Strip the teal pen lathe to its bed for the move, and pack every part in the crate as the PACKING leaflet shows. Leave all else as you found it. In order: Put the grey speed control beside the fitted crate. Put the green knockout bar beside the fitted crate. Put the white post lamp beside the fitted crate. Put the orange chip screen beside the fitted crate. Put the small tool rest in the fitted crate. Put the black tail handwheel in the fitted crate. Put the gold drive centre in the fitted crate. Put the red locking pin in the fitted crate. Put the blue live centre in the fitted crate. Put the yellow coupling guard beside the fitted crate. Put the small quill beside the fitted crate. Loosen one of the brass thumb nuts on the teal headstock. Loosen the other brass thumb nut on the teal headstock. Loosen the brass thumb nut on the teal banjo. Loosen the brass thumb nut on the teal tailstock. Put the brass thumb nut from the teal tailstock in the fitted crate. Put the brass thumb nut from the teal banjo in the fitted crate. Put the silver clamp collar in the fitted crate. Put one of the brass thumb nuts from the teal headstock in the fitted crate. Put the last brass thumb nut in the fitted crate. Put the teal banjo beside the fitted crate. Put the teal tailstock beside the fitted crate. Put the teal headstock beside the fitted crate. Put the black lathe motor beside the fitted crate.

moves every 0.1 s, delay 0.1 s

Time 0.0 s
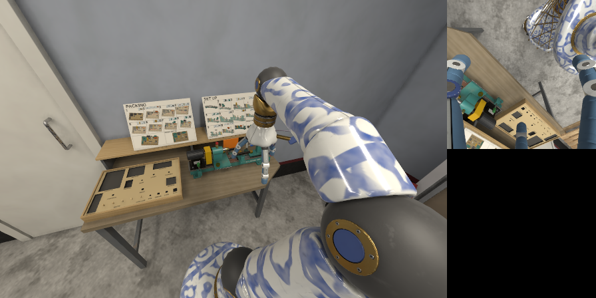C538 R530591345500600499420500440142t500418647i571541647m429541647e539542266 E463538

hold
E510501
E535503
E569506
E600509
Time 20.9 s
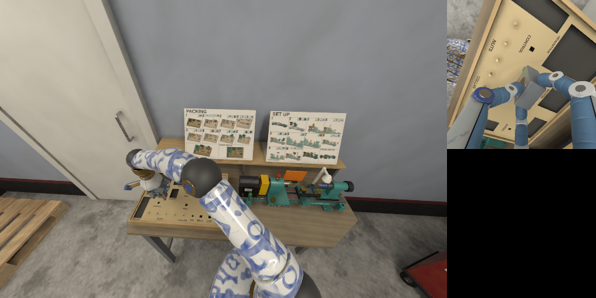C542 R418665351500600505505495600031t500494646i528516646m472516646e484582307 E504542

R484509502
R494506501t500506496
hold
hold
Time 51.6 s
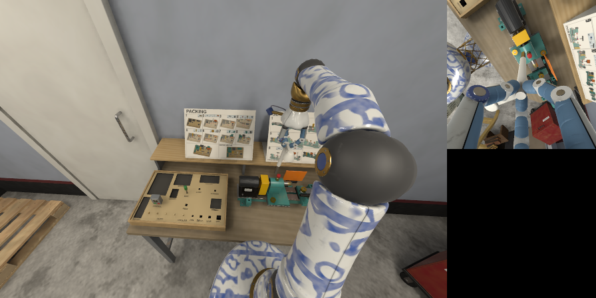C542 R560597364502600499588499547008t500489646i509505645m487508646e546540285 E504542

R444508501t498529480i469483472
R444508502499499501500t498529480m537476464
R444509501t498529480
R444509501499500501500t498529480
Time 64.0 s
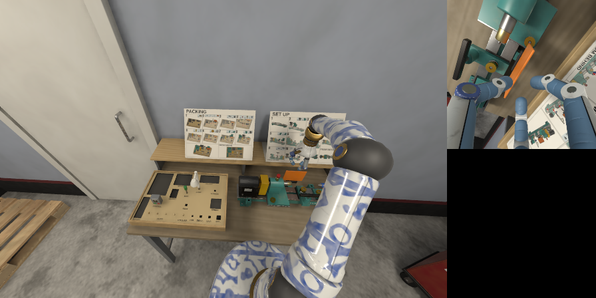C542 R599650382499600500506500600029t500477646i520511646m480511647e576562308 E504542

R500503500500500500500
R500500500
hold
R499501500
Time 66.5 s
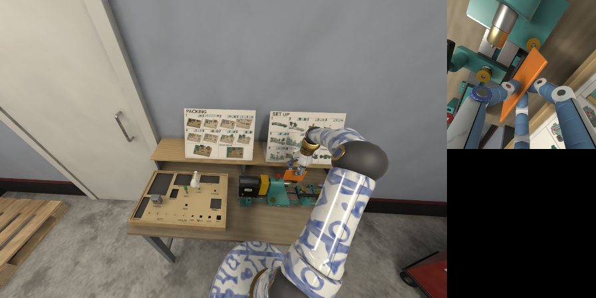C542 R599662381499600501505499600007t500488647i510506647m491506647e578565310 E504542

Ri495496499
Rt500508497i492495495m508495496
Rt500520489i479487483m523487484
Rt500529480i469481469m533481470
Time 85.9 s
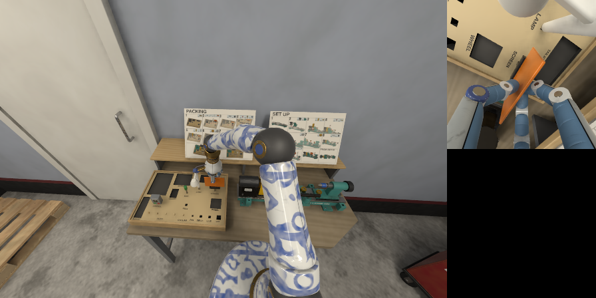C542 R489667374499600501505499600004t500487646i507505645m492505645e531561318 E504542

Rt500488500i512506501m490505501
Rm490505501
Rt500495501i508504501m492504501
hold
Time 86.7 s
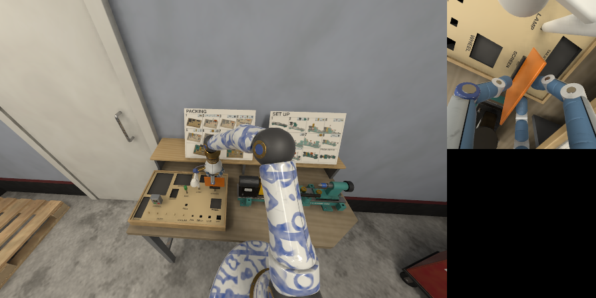C542 R489667374499600501505499600030t500477647i519512647m480512647e531561318 E504542

hold
hold
R500488499
R500475495
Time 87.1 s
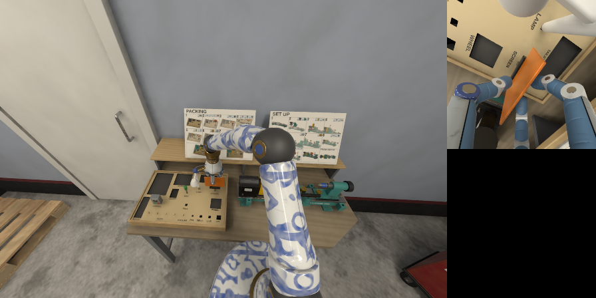C542 R489666373499600501505499600030t500477647i520512646m480512647e531560317 E504542

R500466482
R502463470500500499500
R514468465501500498500
R528476468501500498500t500498500i503501500m497501500
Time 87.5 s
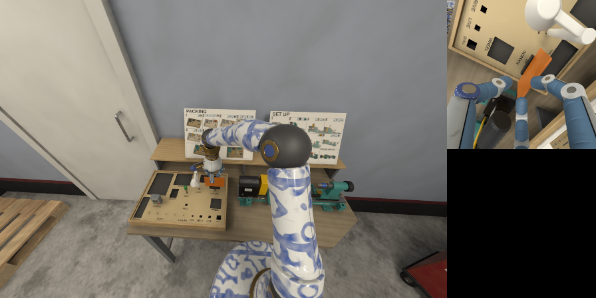C542 R490653365500600502505498600030t500477647i520512646m480512647e532553308 E504542

R543489479501500498500t500496500i504502500m496502500
R553499490501500497500
R558504496501500497500
R559505497501500497500
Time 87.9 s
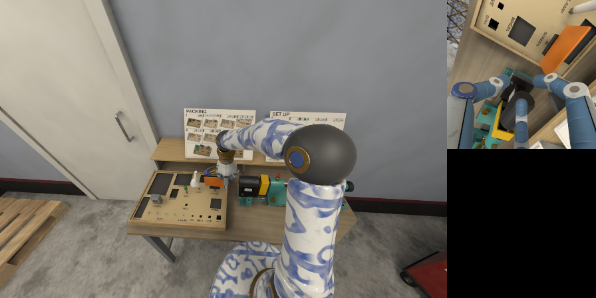C542 R509649358503600505505495600037t500473647i523513647m477513647e538544294 E504542

R558505497e517495489
R558505497501500497500
R558505497502500497500
R557505496502500497500
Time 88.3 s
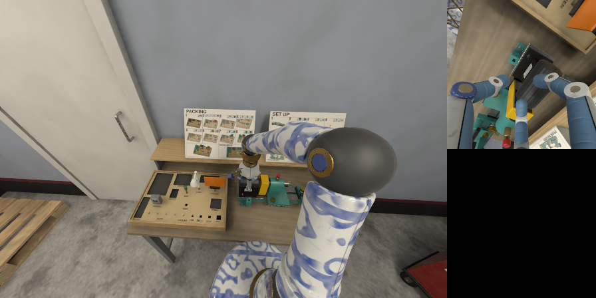C542 R536652356506600508505492600038t500473647i524514647m476514647e546541287 E504542

R557505496501500497500
R558505497501501497500
R557505497502501497500
R557504497502500497500
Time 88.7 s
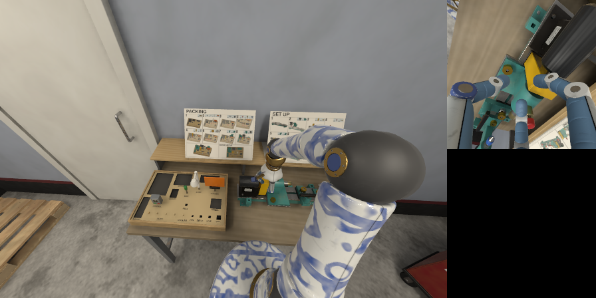C542 R558654355509599509505490599038t500473647i524514647m476514647e550541286 E504542

R558504497501500497500
R558505497501500497500
R557505496502500497500
R557504496502500497500
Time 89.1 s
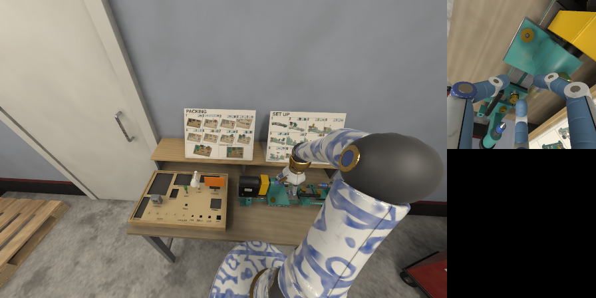C542 R582656354512599511504488599038t500473647i524514647m476514647e557542286 E504542

R553504497502500497500
R547505498
R531509498e518507503
R516511499501500499500
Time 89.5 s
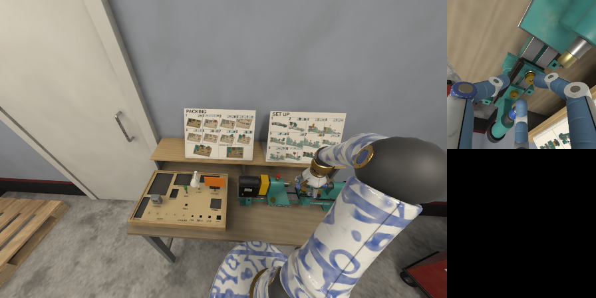C542 R604658353514598513504486599038t500473647i524514647m476514647e565545287 E504542

R506507500
hold
hold
R500500500
R500501500
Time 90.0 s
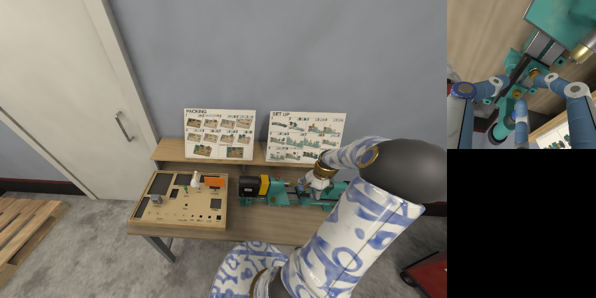C542 R606661353515598514504485599038t500473647i524514647m476514647e569546288 E504542

R501507500
R502513500500501500500
R502517501
R502517501501500500500
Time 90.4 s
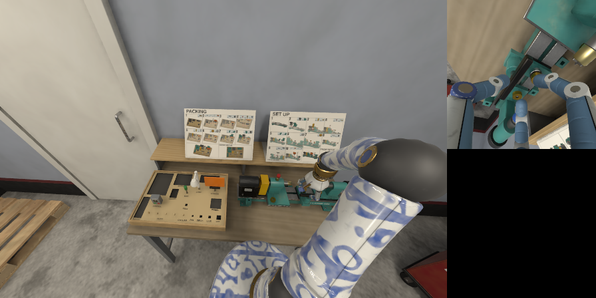C542 R607664353515598514504485599038t500473647i524514647m476514647e570547290 E504542

R502515501
R502512501
hold
R500502500
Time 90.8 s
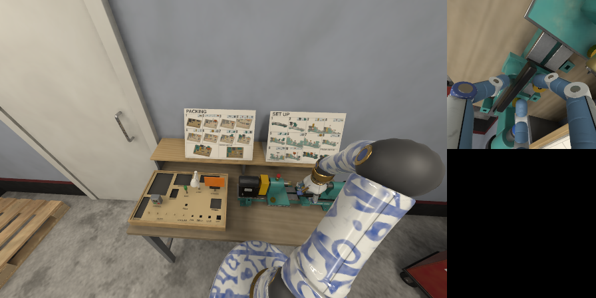C542 R607670353515598515504484599038t500473647i524514647m476514647e573550294 E504542

hold
Rt500506500i496498500m505497500
hold
Rt500506500i496498500m505497500
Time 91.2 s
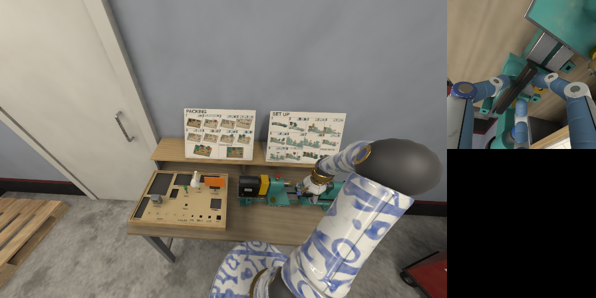C542 R607671353515598515504484599036t500474647i523513647m477513647e573550294 E504542

Rt500506500i496497500m505497500
Rt500501500i496497500m505497500
Ri496497500m505497500
Ri495498500m505497500
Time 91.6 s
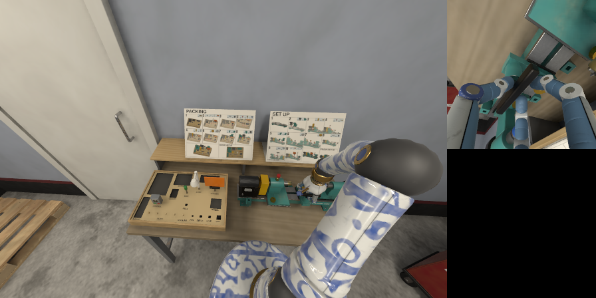C542 R607671353515598515504484599024t500479647i518510647m484510647e573550294 E504542

Rt500500499i495498500m505497500
Ri495498500m505497500
Ri495497500m505497500
Ri495497500m505497500
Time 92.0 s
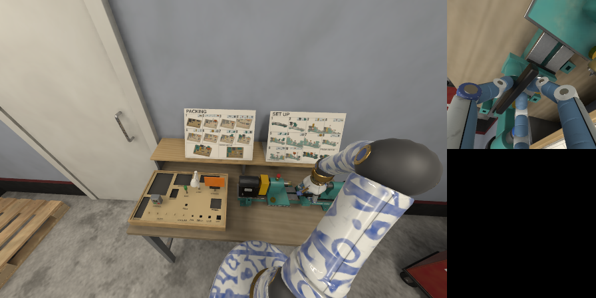C542 R607671353515598515504484599016t500478647i512508647m489506647e573550294 E504542

Ri495497500m506497500
Ri495497500m505497499
Rm502498499
Rt500513494i485491489m516490488
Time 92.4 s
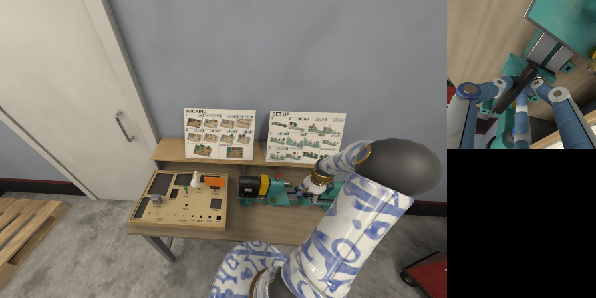C542 R607671353515598515504484599010t500478647i508505648m494504648e573550294 E504542

Rt500524487i472484475m529483474
Rt500532481i465480463m537479461
Ri466481465
Rt500530482m535480463
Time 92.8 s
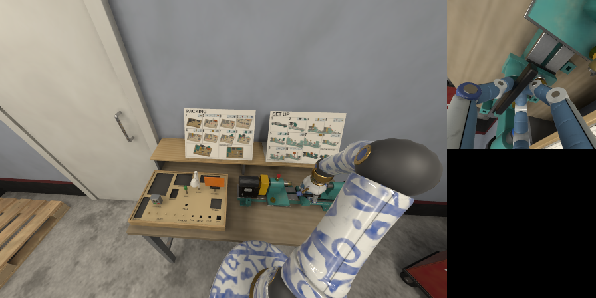C542 R607671353515598515504484599004t500480645i505502646m495502646e573550294 E504542

Rm535480463
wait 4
R500498501
hold
hold
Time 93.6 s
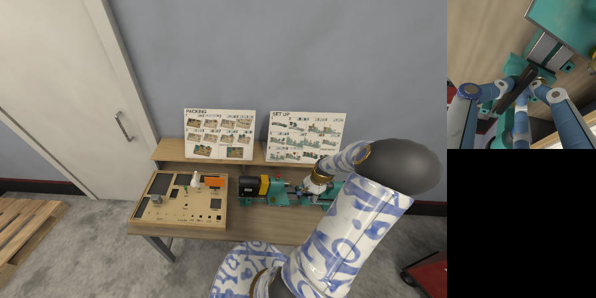C542 R607670353515598515504484599004t500481645i505503646m495502646e573550294 E504542

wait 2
R499498500
R499497500
R500496500
R500491500
R500486500
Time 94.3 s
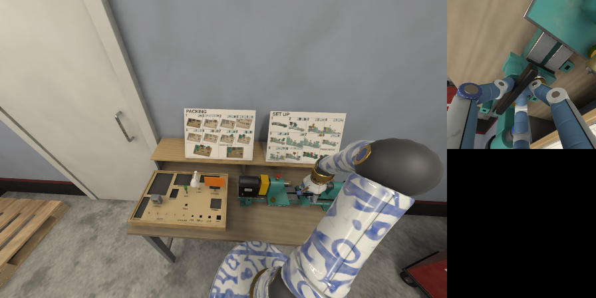C542 R607670353515598515504485599004t500481645i505503646m495502646e572550293 E504542

R500480500
R500477500
R500479500
R500484500
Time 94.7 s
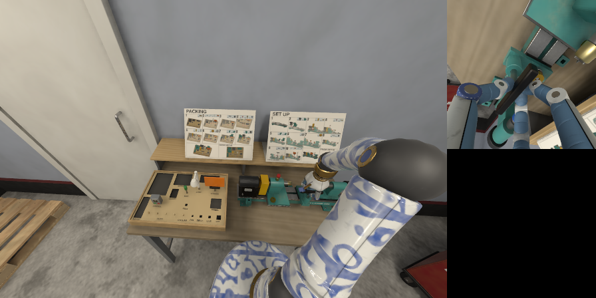C542 R607661353515598515504484599004t500481645i505503645m495502646e569546288 E504542

R500491500
R500496500
hold
hold
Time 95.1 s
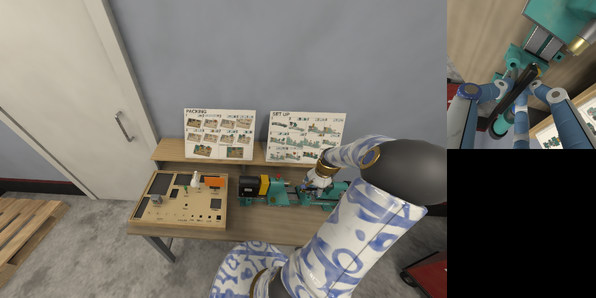C542 R607658353515598515504484599004t500481645i505503645m495502646e568546287 E504542

R500499499
hold
R499497494t500526485i470483471m532482469
R497493484t500524487i472484474m530483472
R488489473t500522488i474485477m528484475
R475487466499500500500t500521489i475486479m527485477
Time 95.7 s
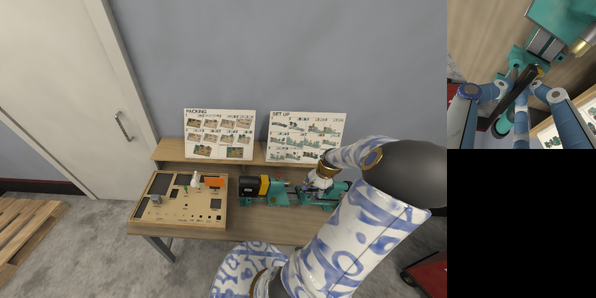C542 R607657350515598515504484599004t500481645i505503646m495502646e567544285 E504542

R461491471t500520490i476487480m526485478
R450498484t500519490i477487481m525486479
R444503495499500500500
R443505500t500519491i478488482m524486480
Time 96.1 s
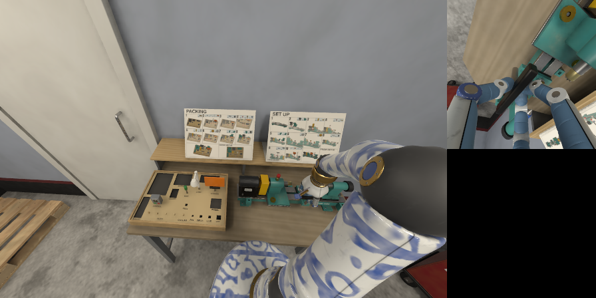C542 R592653339516598515504484599004t500480646i505503646m495502646e555539275 E504542

R443506502499500500500
R443506502t500518491
R442506502m524487481
R442506502499500501500i478488483
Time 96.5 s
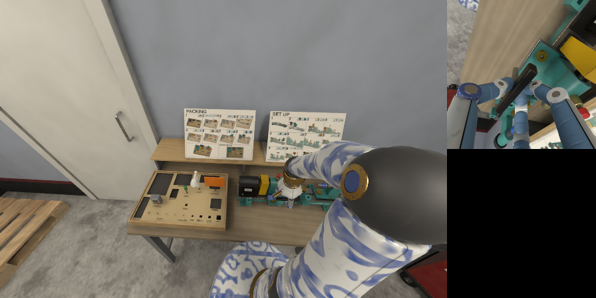C542 R565656339517598514504485599005t500480646i505502646m495502646e546537274 E504542

R442506503
R442506503499499501500i479488483
R442506502
R443506502499500500500
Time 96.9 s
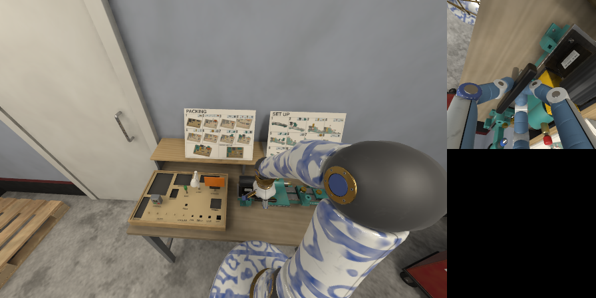C542 R544659340517598513504487599005t500480646i505502646m495502646e544538277 E504542

R443507502m523487481e493507525
R443507502499500501500
R443506501
R443506501
